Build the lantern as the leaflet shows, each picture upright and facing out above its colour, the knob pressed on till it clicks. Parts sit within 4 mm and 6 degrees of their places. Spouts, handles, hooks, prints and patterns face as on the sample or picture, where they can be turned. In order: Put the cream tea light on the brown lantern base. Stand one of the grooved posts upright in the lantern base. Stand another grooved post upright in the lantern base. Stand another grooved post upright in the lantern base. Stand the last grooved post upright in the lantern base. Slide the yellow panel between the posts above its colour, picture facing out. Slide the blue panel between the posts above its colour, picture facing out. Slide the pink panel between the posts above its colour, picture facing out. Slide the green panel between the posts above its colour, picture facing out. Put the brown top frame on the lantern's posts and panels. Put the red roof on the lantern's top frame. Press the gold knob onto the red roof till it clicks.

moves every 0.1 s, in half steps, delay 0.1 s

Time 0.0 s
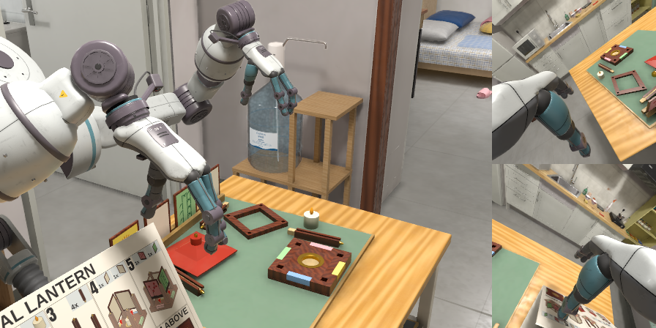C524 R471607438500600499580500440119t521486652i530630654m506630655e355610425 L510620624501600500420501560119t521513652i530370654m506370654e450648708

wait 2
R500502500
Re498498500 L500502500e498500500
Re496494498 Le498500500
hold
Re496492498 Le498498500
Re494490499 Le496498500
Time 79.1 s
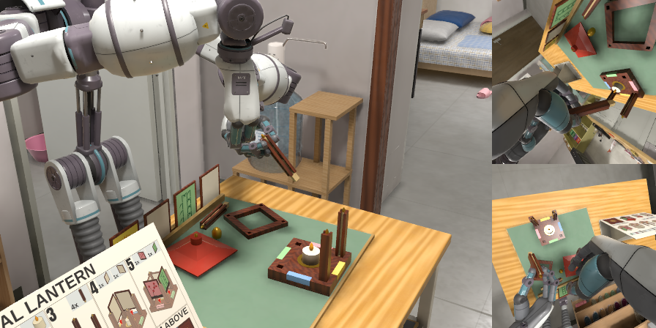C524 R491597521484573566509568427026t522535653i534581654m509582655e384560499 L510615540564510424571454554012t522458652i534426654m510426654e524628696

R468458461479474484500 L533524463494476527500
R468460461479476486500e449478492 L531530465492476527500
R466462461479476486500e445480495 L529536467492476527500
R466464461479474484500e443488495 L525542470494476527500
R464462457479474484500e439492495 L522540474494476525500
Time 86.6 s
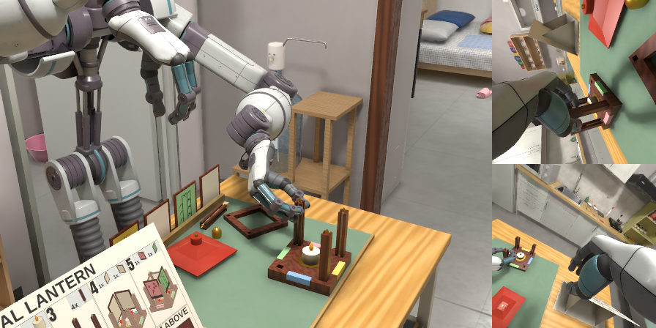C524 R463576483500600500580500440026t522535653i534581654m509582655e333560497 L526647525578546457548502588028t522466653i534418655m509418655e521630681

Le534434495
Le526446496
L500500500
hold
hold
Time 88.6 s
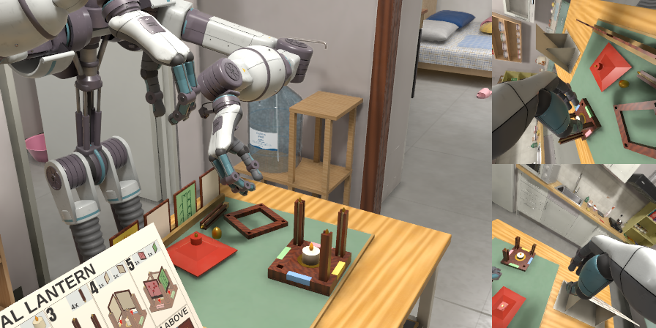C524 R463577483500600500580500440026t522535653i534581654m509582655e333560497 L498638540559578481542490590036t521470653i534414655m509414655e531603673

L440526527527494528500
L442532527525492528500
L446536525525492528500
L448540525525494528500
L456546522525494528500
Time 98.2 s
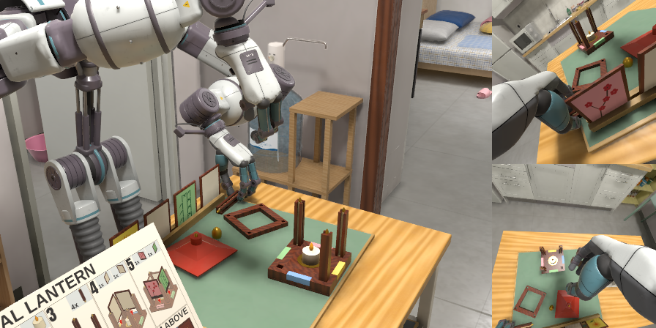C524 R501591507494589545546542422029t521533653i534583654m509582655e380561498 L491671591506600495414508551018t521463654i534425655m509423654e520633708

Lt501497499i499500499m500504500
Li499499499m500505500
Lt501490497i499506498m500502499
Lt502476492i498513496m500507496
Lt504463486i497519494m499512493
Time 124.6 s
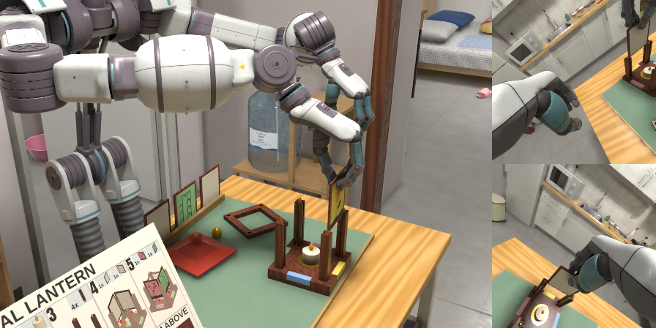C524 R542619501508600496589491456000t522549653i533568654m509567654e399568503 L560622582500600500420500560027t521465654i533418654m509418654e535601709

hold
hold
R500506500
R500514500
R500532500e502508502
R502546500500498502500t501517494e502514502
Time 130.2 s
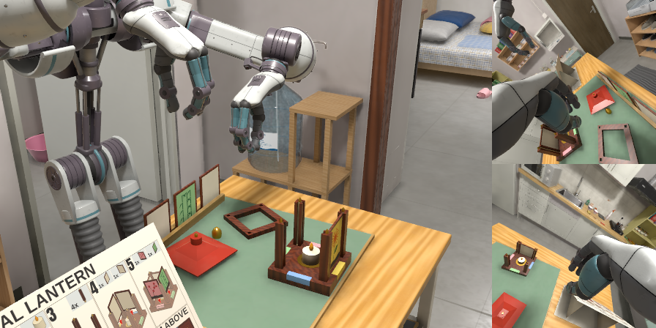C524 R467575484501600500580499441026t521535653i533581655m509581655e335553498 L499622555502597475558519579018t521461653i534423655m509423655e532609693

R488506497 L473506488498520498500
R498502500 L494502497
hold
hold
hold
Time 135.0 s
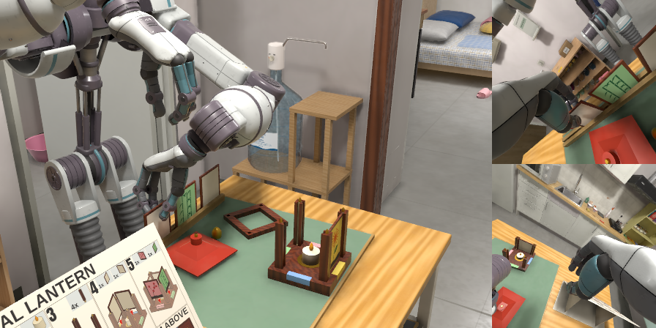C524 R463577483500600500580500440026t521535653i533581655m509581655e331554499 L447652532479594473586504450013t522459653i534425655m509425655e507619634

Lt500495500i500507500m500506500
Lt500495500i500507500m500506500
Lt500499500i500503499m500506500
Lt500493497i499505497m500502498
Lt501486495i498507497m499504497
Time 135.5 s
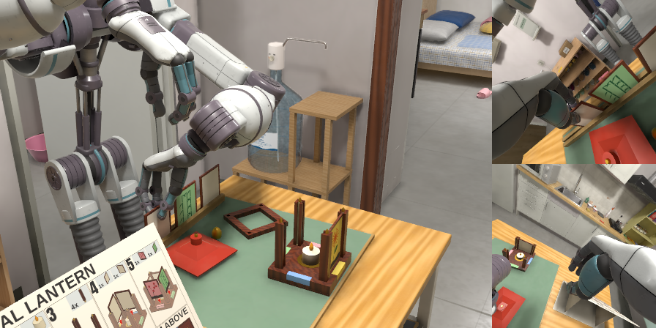C524 R463577483500600500580500440026t521535653i533581655m509581655e331554499 L447652532479594473586504450001t522454654i534433656m509433655e507619634

Lt502480493i498509497m499505496
hold
Li497510496m499507496
L500494500
L500486500
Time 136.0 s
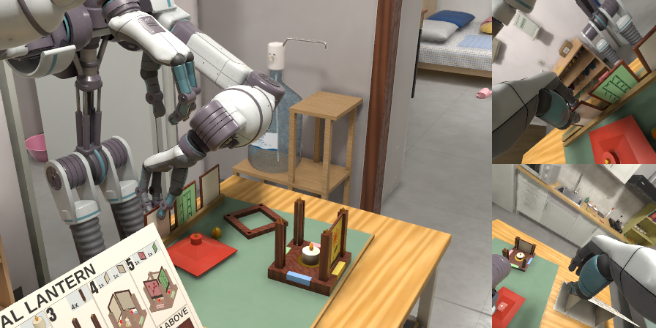C524 R463577483500600500580500440026t521535653i533581655m509581655e331554499 L447652532479594473586505450000t521452653i534433655m509433654e507619634

L502474498500498500500
L504462498500494500500
L508448497500486500500
L514438495500480500500
L523436490500472500500e525468512
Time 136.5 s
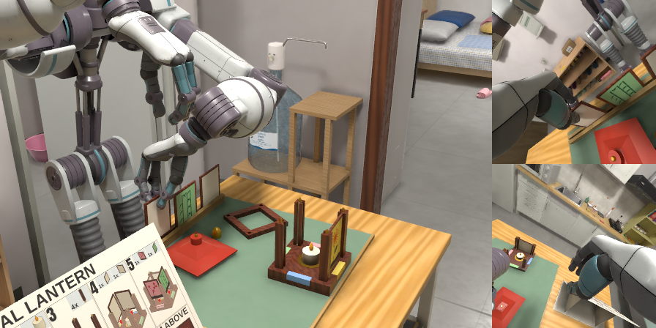C524 R463577483500600500580500440026t521535653i533581655m509581655e331554499 L448644532481594472589504454000t521452653i533434655m508433654e509616634

L533438485500466500500
L542442480500464500500
L548448478500464500500
L554454475500464500500
L560460473498464500500
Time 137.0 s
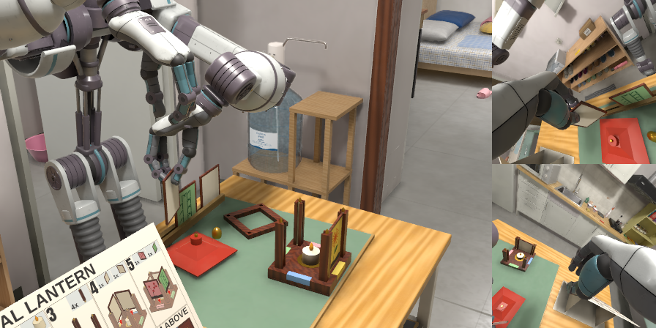C524 R463577483500600500580500440026t521535653i533581655m509581655e331554499 L458627527491594468599504483000t521452653i533434655m508433654e515608638

L562464471498464500500
L564468470500464498500e519472514
L566472470500464498500e517470513
L566474470498464498500e515476511
L565478468498464500500e511480509
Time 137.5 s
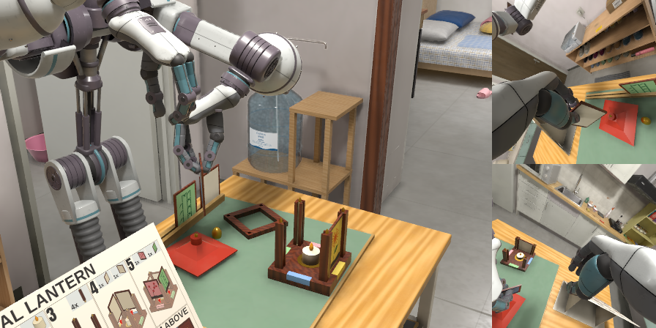C524 R463577483500600500580500440026t521535653i533581655m509581655e331554499 L475618519503594467598503518000t521452653i533434655m508433654e520601641

L567482468500464500500e511480507
L569482468500464498500e508478505
L569488468498464498500e506480503
L567488468498464498500e506480501
L569490468498464498500e504480498
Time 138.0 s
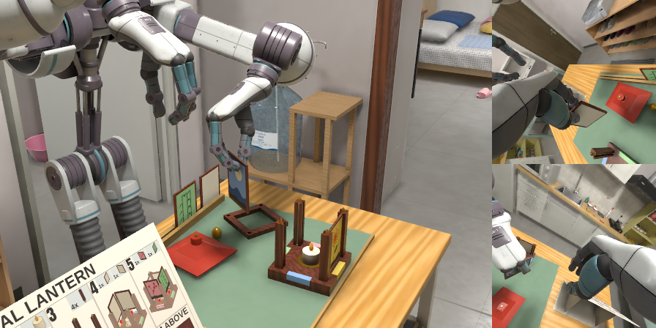C524 R463577483500600500580500440026t521535653i533581655m509581655e331554499 L494613511514594469587504549000t521452653i533434655m508433654e522595643

L569496466500464498500e501482494
L569498466500464498500e499482492
L567504466500464498500e497486492
L563510468498464498500e497488490
L554514473498468496500
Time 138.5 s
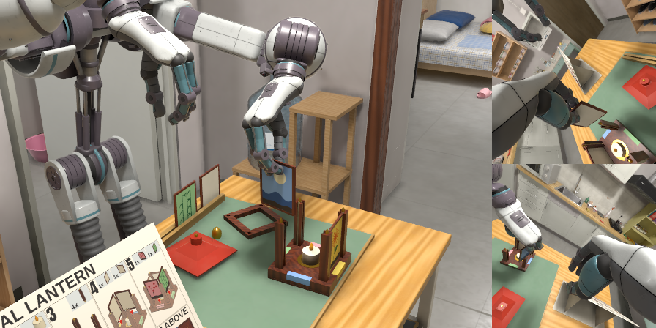C524 R463577483500600500580500440026t521535653i533581655m509581655e331554499 L514611502523594476565503576000t521452653i533434655m508433654e522590640

L544514478498474496500
L531514483500482498500
L517512490500488498500
L508506495
hold
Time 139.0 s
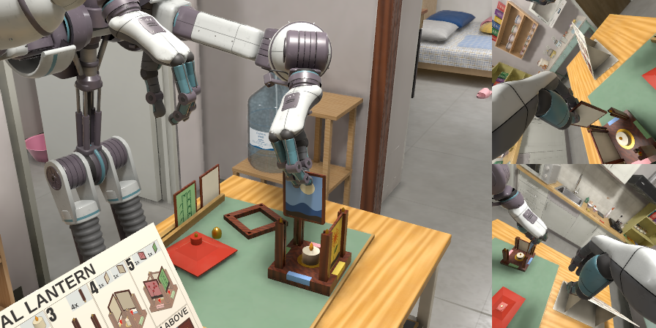C524 R463577483500600500580500440026t521535653i533581655m509581655e331554499 L525614497529594481547503588000t521452653i533434655m508433654e521589638

hold
Lm500506497
hold
hold
hold
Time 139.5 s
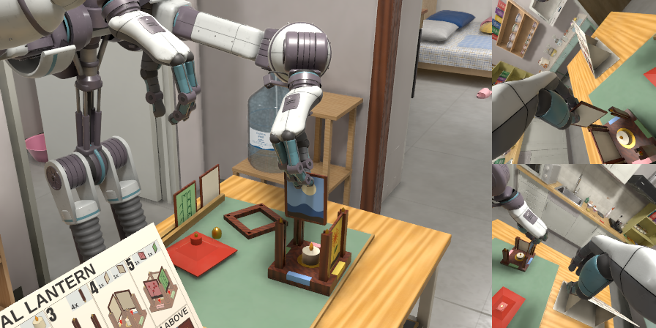C524 R463577483500600500580500440026t521535653i533581655m509581655e331554499 L525615497530594481547503588000t521452653i533434655m509432654e521589638

L500502500500498502500
hold
L500504500498498504500
L500506502497496506500
L500512502
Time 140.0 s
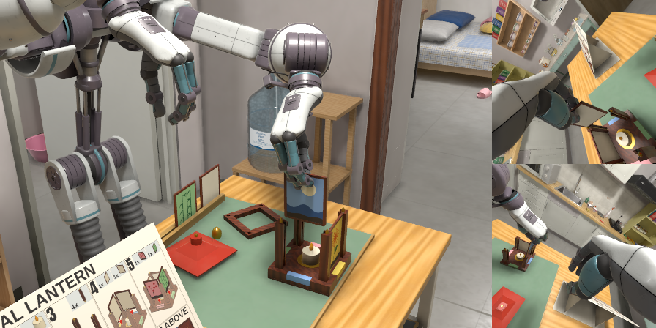C524 R463577483500600500580500440026t521535653i533581655m509581655e331554499 L525615497528594481546504589000t521452653i533434655m509432654e521589638

L500514500500498502500
L498514500
L498514500
L500512500
L500508500
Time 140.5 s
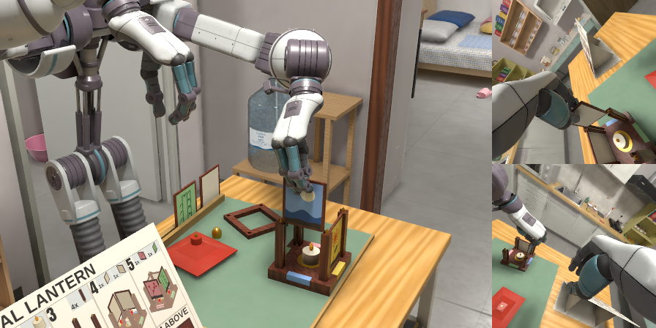C524 R463577483500600500580500440026t521535653i533581655m509581655e331554499 L525618497526595481544506590000t521452653i533434655m509432654e521592639

hold
hold
hold
L502506500
L502514500
L500532500498500500500
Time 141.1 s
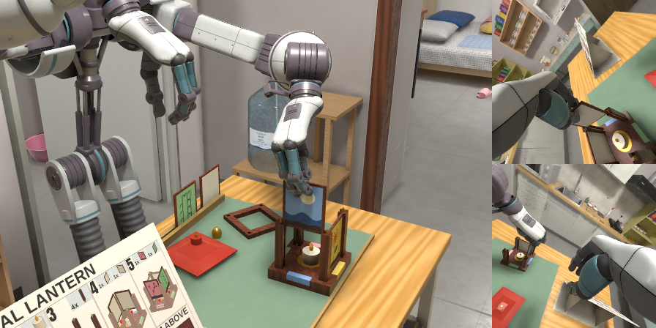C524 R463577483500600500580500440026t521535653i533581655m509581655e331554499 L525620497526595481544506590000t521452653i533434655m509432654e521593639

R500500500 L500546500
L502560502
L500562500e497526506
L500564500
L500562500
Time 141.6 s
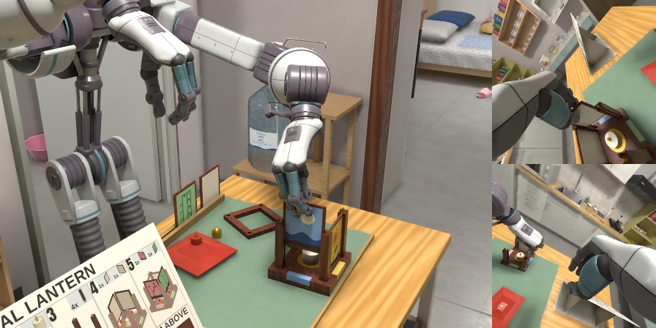C524 R463577483500600500580500440026t521535653i533581655m509581655e331554499 L525633497526594480544507590000t521452653i533434655m509432654e520599641

L498552500500502500500
L498540500
L500524500
L500514500
hold
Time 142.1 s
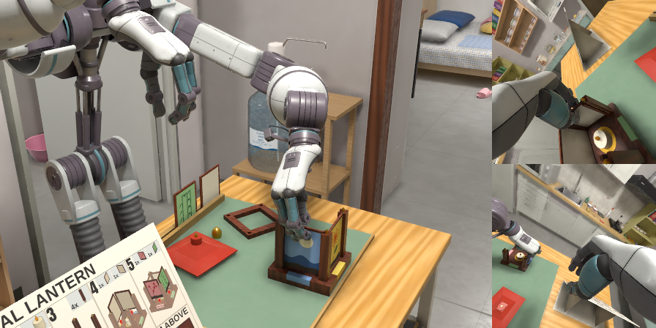C524 R463577483500600500580500440026t521535653i533581655m509581655e331554499 L525645497526594480545507589000t521452653i533434655m509432654e518606641

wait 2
Lt502491497i499505498m500503499
Lt501500500i500501500m500501500
Lt500501500i500499500m500499500
hold
Lt500501500i500499500m500499500
Li500499500m500498500
Lt500504500i500494500m500494500
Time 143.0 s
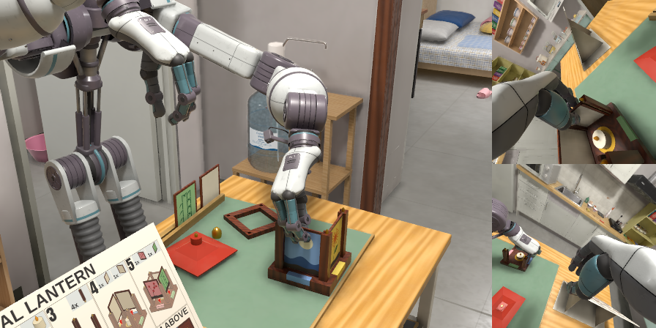C524 R463577483500600500580500440026t521535653i533581655m509581655e331554499 L525646497526594480545507589003t521454653i533432655m509431654e518606641

Lt500506500i500492500m500494500
Lt500504500i500494500m500496500
hold
Lt501500500
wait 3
R500500504500496500500 L500492500
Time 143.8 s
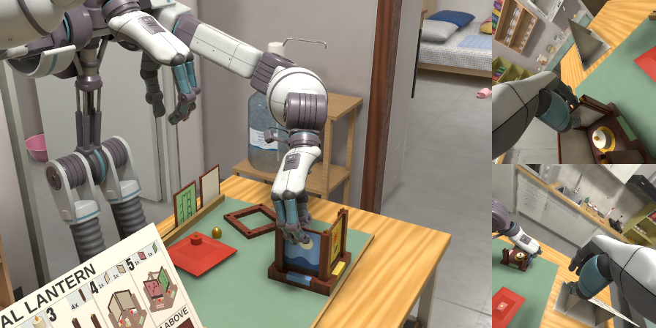C524 R463577483500600500580500440026t521535653i533581655m509581655e331554499 L525646497526594480545507589014t521459653i533425655m509425654e518606641

R501498512500492498500t500502500i500498500m500498500 L500484500
R502496522500484498500t500501500i500499500m500499500 L502466502500496502500
R501496530498476496500t501506499i500498499m500497499 L503452508500492504500t500501500i500499500m500499500
R501496540497470494500t500501500i500499500m500498500 L507436515500484504500t500504500i500495500m500495500e519466514
R502498546497464494500t500502500i500499500 L510430527501476506500t500506500i500494500m500494500
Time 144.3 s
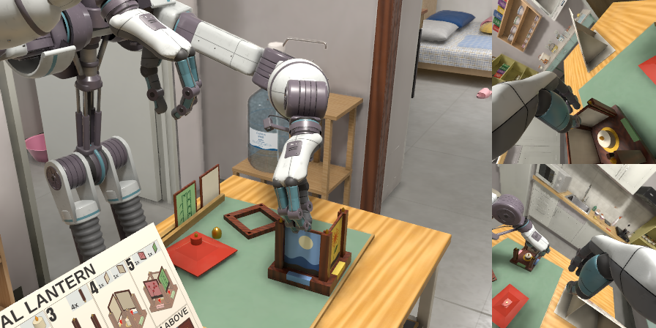C524 R463576488502600498588497452021t521538653i533579654m509579654e329555499 L526637498525595481540507591015t521460653i533425655m509424654e519603642

R504502548499462494500t501506499i500496500m500497499 L518428543501470508500
R504508550499464494500t500500501i500499500m500499500 L525436556501466510500
R504510550499464494500t500501500m500499500 L532448565501464510500
R504512550497462494500t499498501i500500501 L535458575501464510500
R504514548497462494500t500499500i500499500 L535466581501464510500
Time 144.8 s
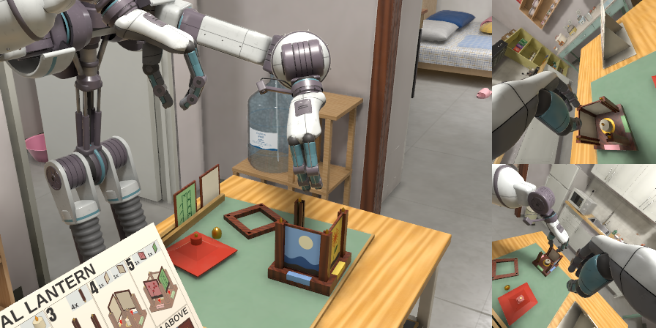C524 R464577502509600498599491485017t522540653i533578654m509577654e325558499 L531621512522597488510510599026t521465653i533419655m509419654e527596653

R504516548499464494500 L535474583501464508500e528490572
R504516548499464494500 L536480585501466508500
R504518548499462494500e500506500 L538484587501466510500
R504518546499462494500e502504500 L540490587501464510500
R504520546499462494500 L538494587501464510500
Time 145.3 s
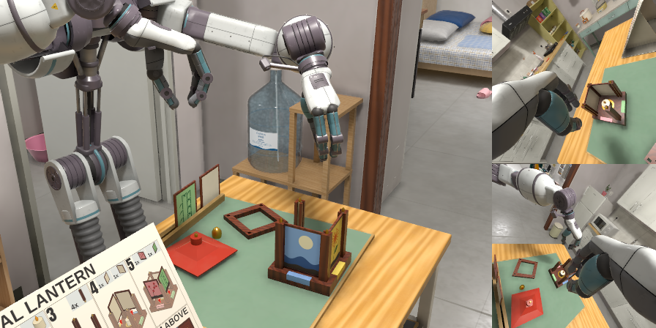C524 R466582515515599500597486521017t522539653i533577654m509577654e324561499 L541614536517598494476510597026t521465653i533419655m509419654e533595672

R504522546499462494500 L538502589503464510500
R504520544497464494500 L540500587503464510500
R504520544497464494500 L540502587501464510500
R504524546500464496500 L536510587501464510500e506500568
R506524546500462496500 L536516587503464510500e504500566
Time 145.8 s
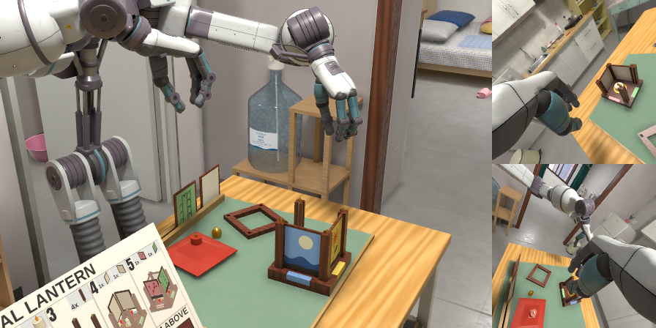C524 R467587528520598503583481553017t522539653i533577654m509577654e327564499 L551615561509600498444506583026t521465653i533419655m509419654e536596692

R506524544497462494500 L537518583503464510500e499502560
R506524542497464494500 L532522571501468508500e497506552
R504526544498464496500 L525526558501474506500
R504528542498462496500 L518522541503482506500
R504526542499462494500e536512495 L510512523502488504500
